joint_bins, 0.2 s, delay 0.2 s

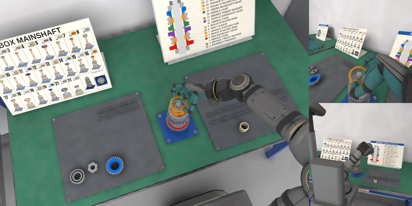R joints 78 37 69 109 28 43 -37, 478 18 195, -18 66 -73, 96 26 0, 33, tips 13 8 92, 13 71 93, 5 38 54. Torso joints 508. Base. Camera 151 165 983, 41 -9 -91, -31 -95 -5

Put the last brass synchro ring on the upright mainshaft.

125 133 124 129 126 124 124 56 128 128 128 128 128 128 128 128 128 128 128 128 128
